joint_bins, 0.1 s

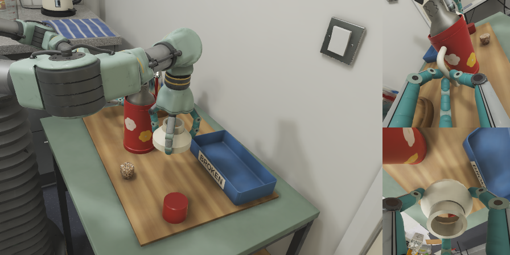R joints 115 63 -114 91 -113 107 -118, 486 -441 141, 0 0 -100, 33 -95 0, 92, tips 0 -54 146, 48 27 147, -46 27 147. L joints 66 20 -85 106 42 -25 129, 498 -174 107, 30 -91 -28, -95 -31 0, 11, tips 0 15 146, 14 -7 145, -7 -6 144. Torso joints 309. Base. Camera 83 -1006 622, 53 65 -54, 81 -57 11

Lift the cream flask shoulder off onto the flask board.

116 129 130 129 126 116 146 138 128 128 128 128 128 128 128 128 128 128 128 128 128 128 128 128 16 128 128 128 128 128 128 128 128 128 128 128 128 128
